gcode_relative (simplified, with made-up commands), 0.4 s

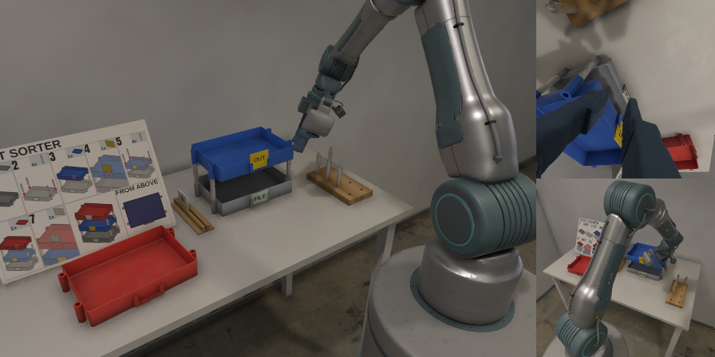R 600 88 964, 11 34 -93, -94 35 1, 25. Camera -382 499 1465, 83 -27 -49, -31 -95 0

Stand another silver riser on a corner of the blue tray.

G91 G1 X-11.5 Y-70.4 Z-26.1 A4.1 B-1.7 C-25.2 S25.0
